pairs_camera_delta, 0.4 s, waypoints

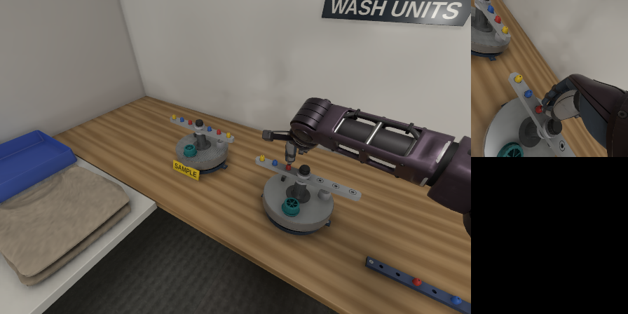R 145 8 559, 1 76 64, 19 -63 75, 0, tips 13 36 103, 19 45 104, 5 47 104, -8 34 53, -18 33 48. Base. Camera 538, 0 -78 -63

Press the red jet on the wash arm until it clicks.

position x=+0 y=+6 z=+5 rotation rx=-1.0 ry=-0.2 rz=+0.3 thumb thumb_x=-1 thumb_y=+2 thumb_z=+2 index index_x=+1 index_y=-4 index_z=+1 middle middle_x=+0 middle_y=-5 middle_z=+2 ring ring_x=+0 ring_y=+0 ring_z=+2 little little_x=+0 little_y=+0 little_z=+2 | base forward=+0 left=+0 turn_left=+0.0
